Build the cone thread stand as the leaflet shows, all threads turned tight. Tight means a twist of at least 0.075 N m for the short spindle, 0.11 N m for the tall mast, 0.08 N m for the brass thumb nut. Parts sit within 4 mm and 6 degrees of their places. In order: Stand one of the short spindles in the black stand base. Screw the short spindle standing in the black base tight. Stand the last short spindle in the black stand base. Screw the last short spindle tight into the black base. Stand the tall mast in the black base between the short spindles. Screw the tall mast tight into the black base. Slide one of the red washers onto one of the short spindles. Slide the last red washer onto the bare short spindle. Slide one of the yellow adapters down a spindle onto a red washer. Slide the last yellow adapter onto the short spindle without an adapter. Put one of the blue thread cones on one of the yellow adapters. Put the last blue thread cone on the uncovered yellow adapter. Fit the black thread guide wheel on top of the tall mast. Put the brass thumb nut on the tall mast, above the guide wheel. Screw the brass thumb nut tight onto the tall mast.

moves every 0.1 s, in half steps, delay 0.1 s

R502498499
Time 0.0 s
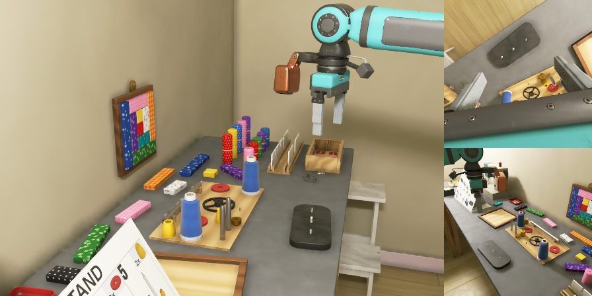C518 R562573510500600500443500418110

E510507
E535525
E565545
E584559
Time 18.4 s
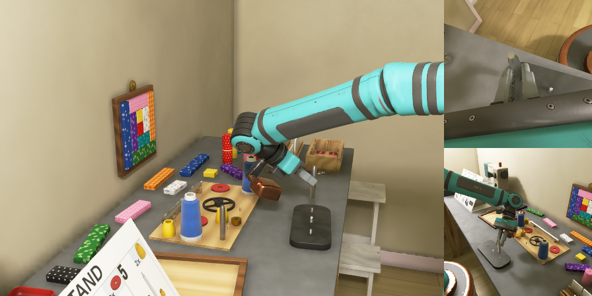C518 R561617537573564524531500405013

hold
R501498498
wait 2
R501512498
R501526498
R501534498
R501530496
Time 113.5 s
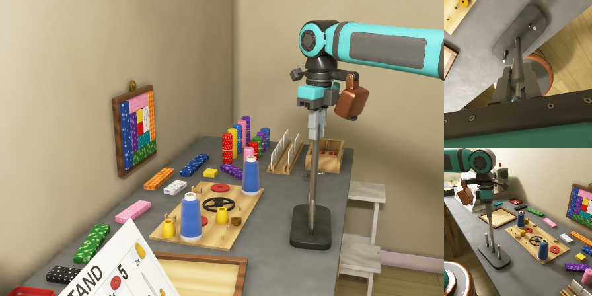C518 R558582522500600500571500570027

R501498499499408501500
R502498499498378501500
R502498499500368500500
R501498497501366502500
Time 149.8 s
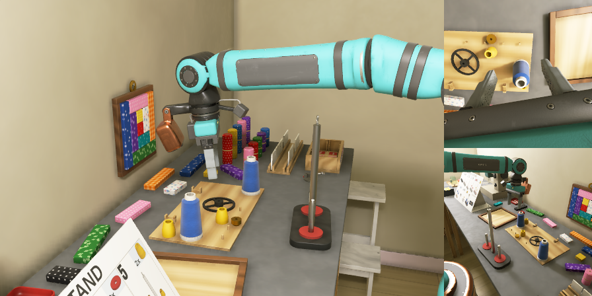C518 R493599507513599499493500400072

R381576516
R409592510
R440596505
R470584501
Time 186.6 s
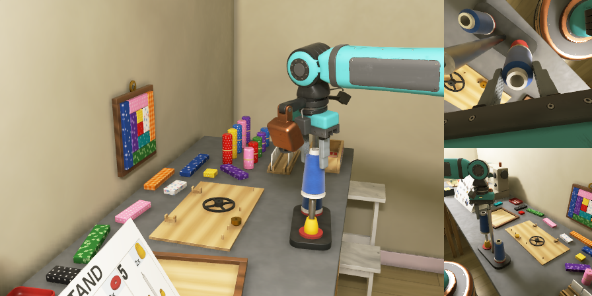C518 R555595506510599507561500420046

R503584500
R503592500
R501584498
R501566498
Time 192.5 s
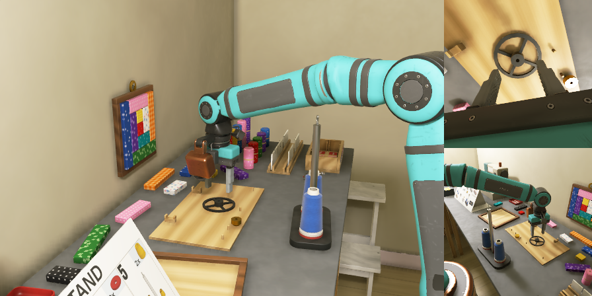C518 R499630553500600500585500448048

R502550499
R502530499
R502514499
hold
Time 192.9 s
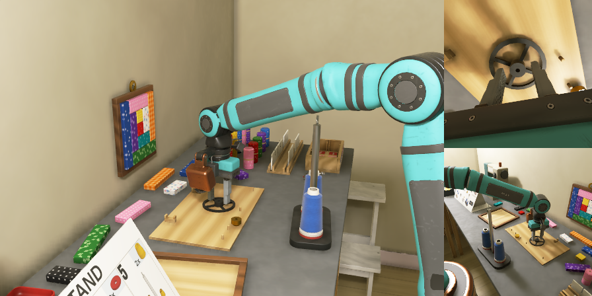C518 R499639553500600500585500448042

hold
hold
R499496498500500500492
hold
R501498497500500500492
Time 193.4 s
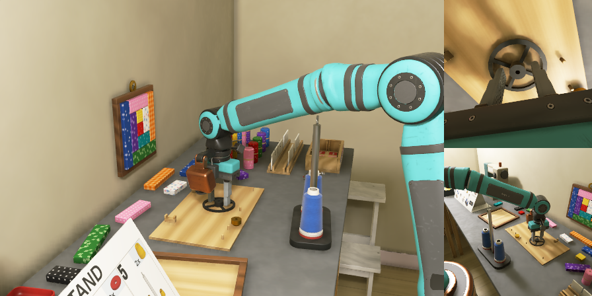C518 R499639553500600500585500448041

R502498499501500502492
hold
R502496499500500500492
hold
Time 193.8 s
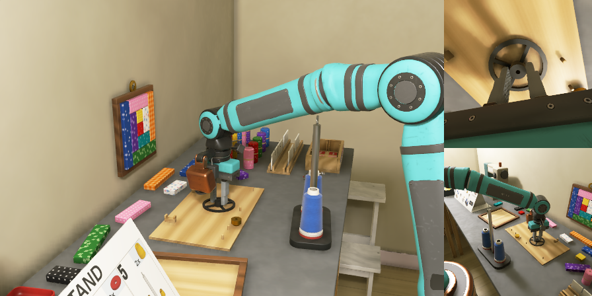C518 R499639553500600500585500448026

R501498497502500499492
R501494497
R501476497
R502450499
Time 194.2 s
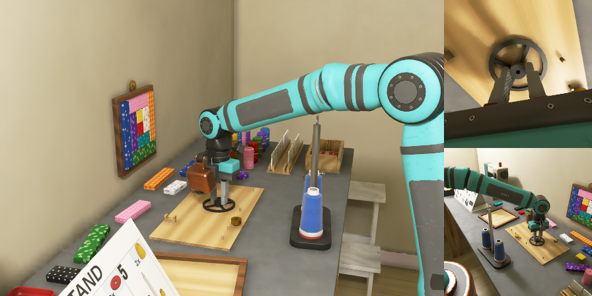C518 R499639553500600500585500448025

R511416498500502500500
R522388498500506500500
R540370496500512500500
R558364494500518500500
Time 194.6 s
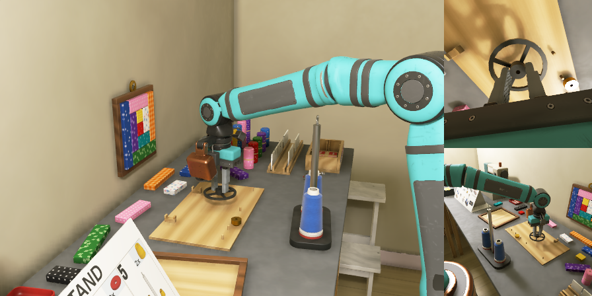C518 R500628553500600500585500447025

R575368491500522500500
R587372488500528500500
R594378485500530500500
R597380480500532500500
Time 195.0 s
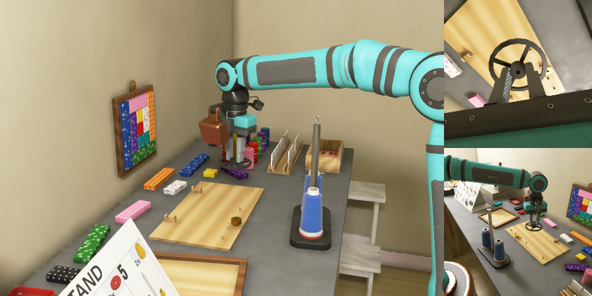C518 R510607552500600500579500438025

R599384472499532499500
R599384463499532499500
R596388454500532497500
R594390445501532498500
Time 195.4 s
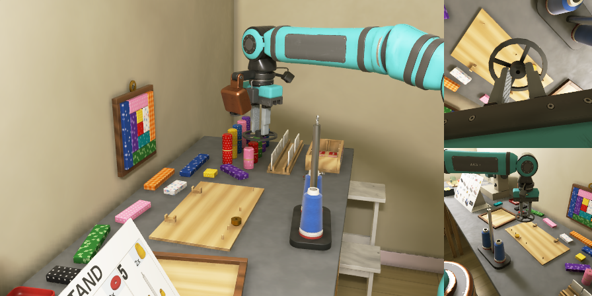C518 R529584548500600500564500423025

R589392434501530498500
R586392425500528500500
R580398418500524500500
R577406414498520499500
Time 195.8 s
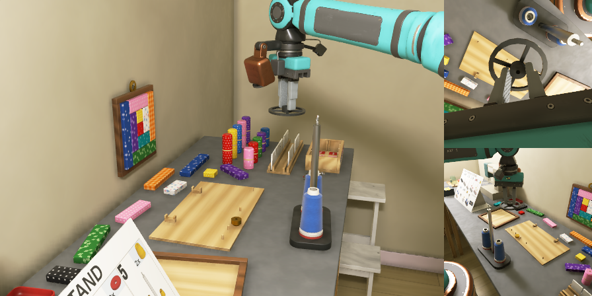C518 R544566538500600500548500412025

R567430420
R556458431498508499500
R536492455
R517514477500502500500
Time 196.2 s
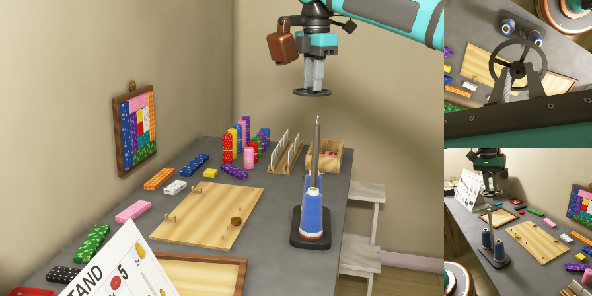C518 R555553525500600500540500409025

R506518492
hold
hold
hold
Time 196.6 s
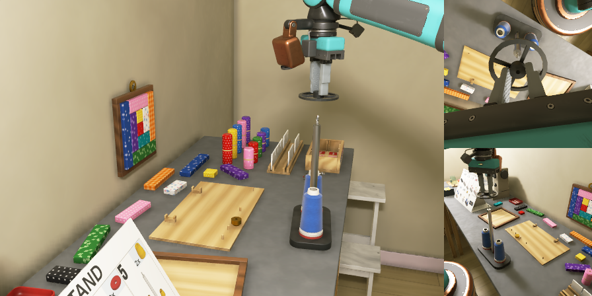C518 R558555521500600500539500408025

R501498498
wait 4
R503520499
R503542499
R503554499500498500500
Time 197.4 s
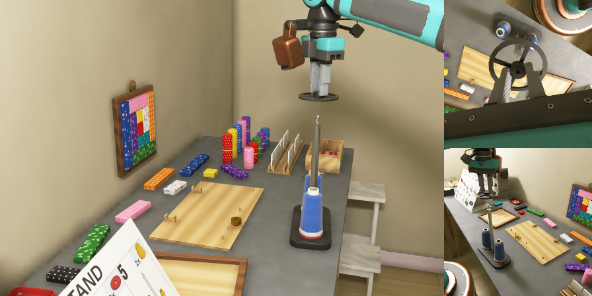C518 R558556521500600500539500408025

R502548501
R503530499
hold
hold
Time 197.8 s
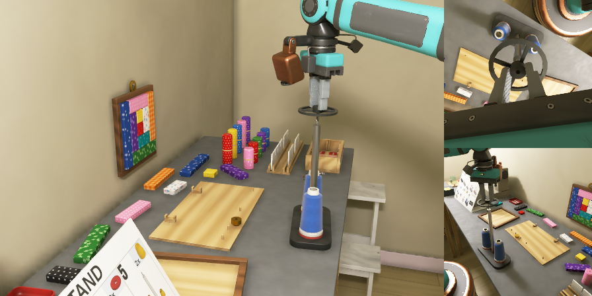C518 R559564522500600500540500408025

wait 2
R500500500
hold
R500504500
R501506498
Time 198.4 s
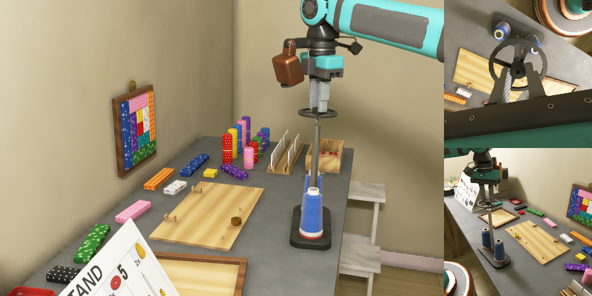C518 R558565522500600500540500408025

R501508498
R503510497
R503510499
R503510499
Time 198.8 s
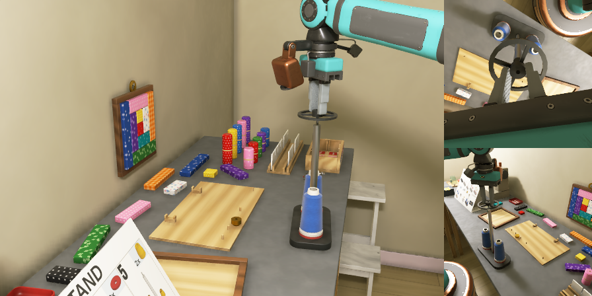C518 R558567522500600500540500408025

R501510498
R501510498
R501510498
R501508498
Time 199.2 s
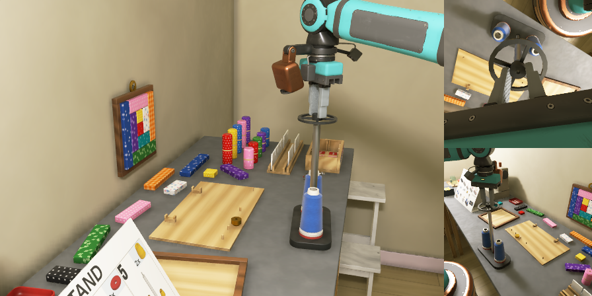C518 R559569522500600500540500408025

R501508498
R501510498
R503510499
R503510499
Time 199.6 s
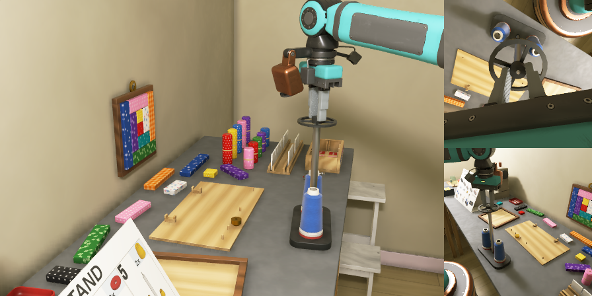C518 R558571522500600500540500408025

hold
hold
hold
R501498498
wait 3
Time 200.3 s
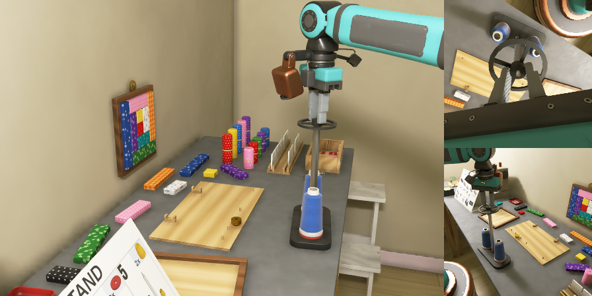C518 R559572522500600500540500408025

R503498499500500500521
hold
hold
R501498498
R501490498
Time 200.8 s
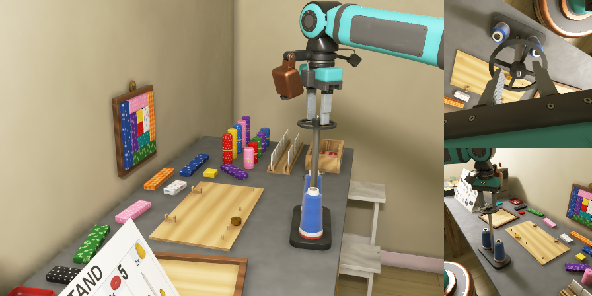C518 R559572522500600500540500408046

R501470498
R487450499502498501500
R454434500502494501500
R415434500500486500500
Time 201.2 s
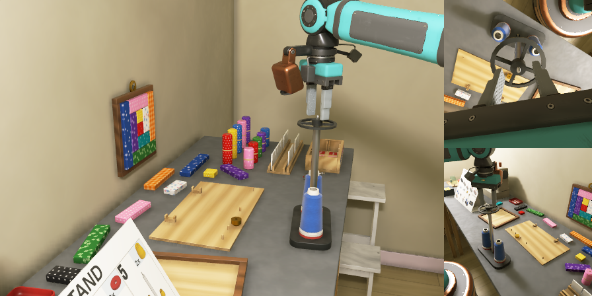C518 R558568522500600500540500408046

R378452502500472500500
R359480504500460500500
R351512503500448500500
R361546501500442500500
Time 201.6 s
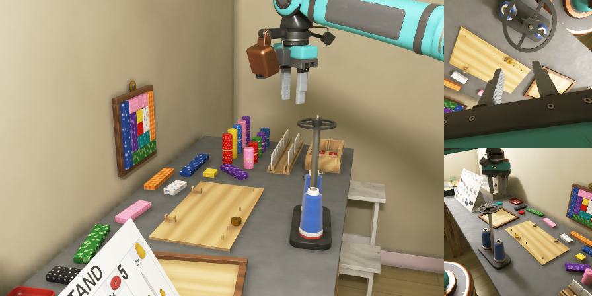C518 R540559522500600500553500415046

R383584501499438502500
R411616502499436502500
R435638501499436501500
R453648498498436501500
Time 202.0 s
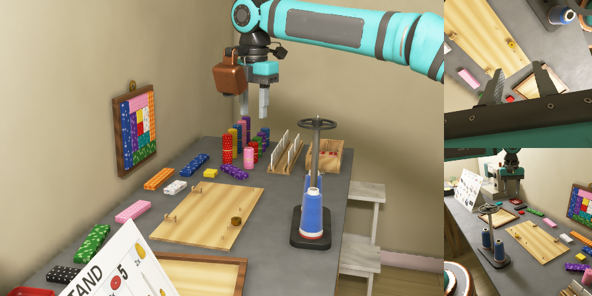C518 R518572523501600500579500439046

R468654499500438500500
R479654499501442502500
R487652499501450502500
R491644498501460502500
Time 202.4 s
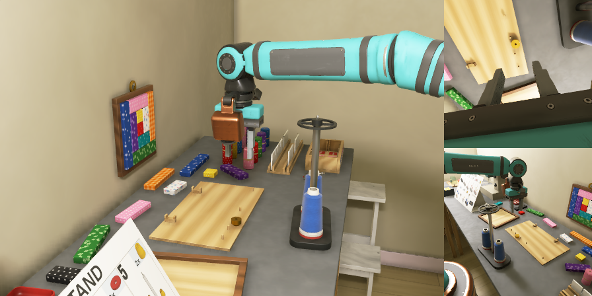C518 R511598523501600500596499472046

R496628499500474500500
R498604498500486500500
R500576498
R502548498
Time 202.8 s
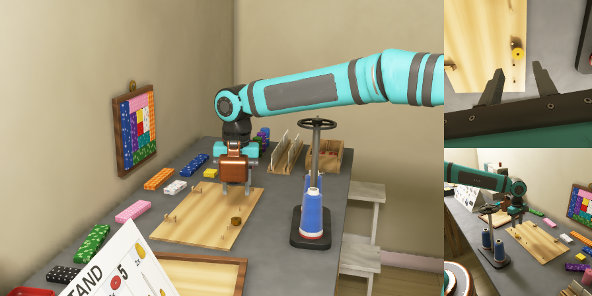C518 R510622523500600500600500491046

R502524498
hold
hold
hold
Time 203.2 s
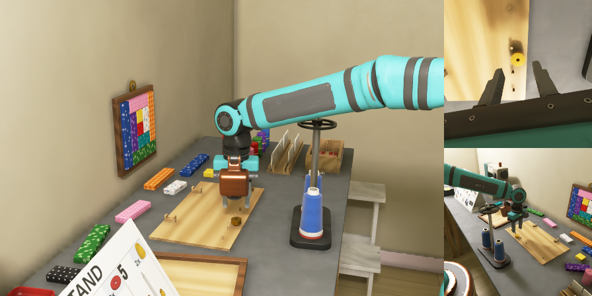C518 R510629523500600500600500491046

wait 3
R502512500
R502528502
R502544502
R502550502
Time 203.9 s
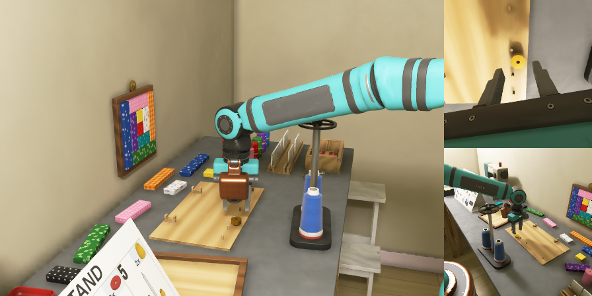C518 R510632524500600500600500491046

R502546500
R502534500
R502518500
hold
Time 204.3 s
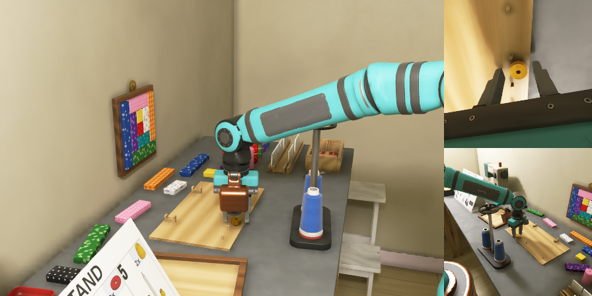C518 R510639524500600500600500491046

hold
hold
R500498498500498500494
hold
R500498498500500500494
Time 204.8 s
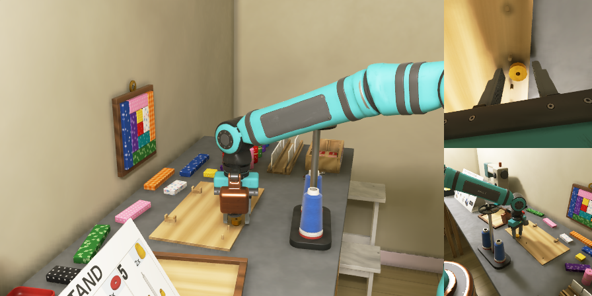C518 R510640524500600500600500492039

hold
R502498498500500502494
hold
R502498500500500500494
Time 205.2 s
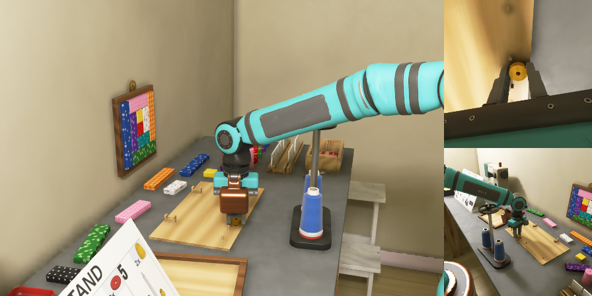C518 R510640524500600500600500492027

hold
R500492500
R502472498
R502446498500500500494
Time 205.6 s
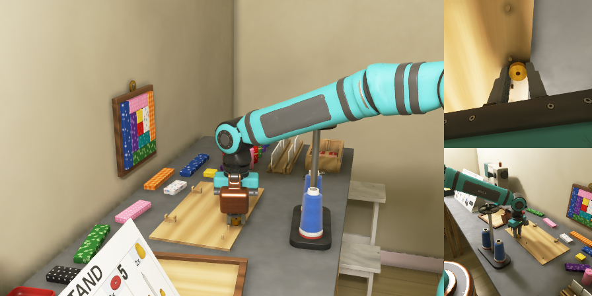C518 R510640524500600500600500492026

R504408498500498500500
R504378500
R508354499500494500500
R514344499500492500500
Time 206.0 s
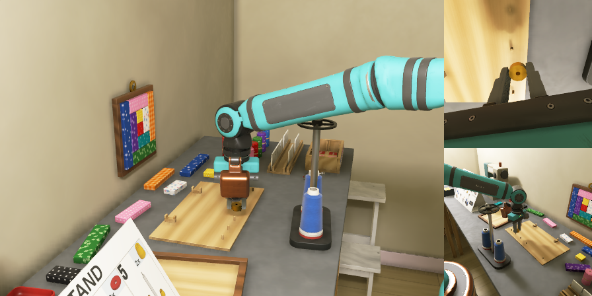C518 R510630524500600500600500492026

R522340497500488500500
R530340496500486500500
R542342497500484500500
R554346497500486500500
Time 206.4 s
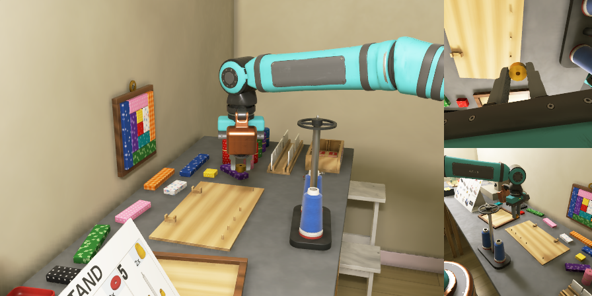C518 R513600524500600500600500499026

R570354497500486500500
R582362495500486500500
R601374494500484498500
R615388493500486498500
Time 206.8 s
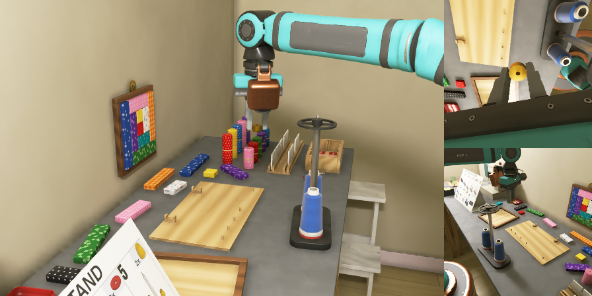C518 R524574523499600500600501508026

R627400493500488498500
R630414492500490498500
R621440491
R602468494500496498500
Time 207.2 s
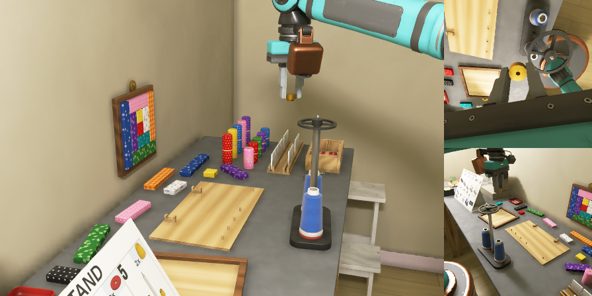C518 R545556522500600499599501516026

R568500495
R535522498
R511524498
hold
